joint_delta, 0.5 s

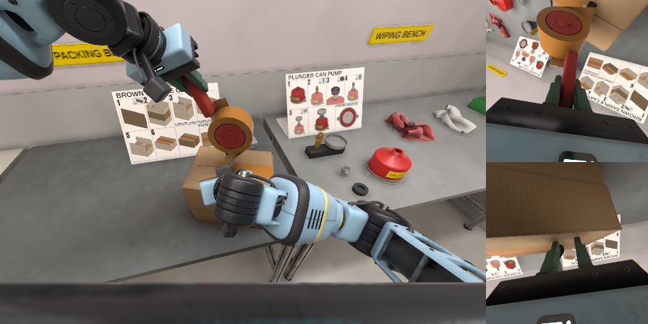R joints 59 9 -71 119 12 -99 62, 413 58 203, 72 25 -65, -32 95 0, 28. L joints 126 42 -95 112 87 -63 78, 483 98 424, 57 -35 -74, 9 92 -37, 22. Torso joints 518. Base. Head 0 45. Camera 89 0 595, 71 0 -71, 0 -100 0

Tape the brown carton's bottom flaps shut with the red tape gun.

R496501496485510505496500 L396742528489641620256478 B500500500 E500499
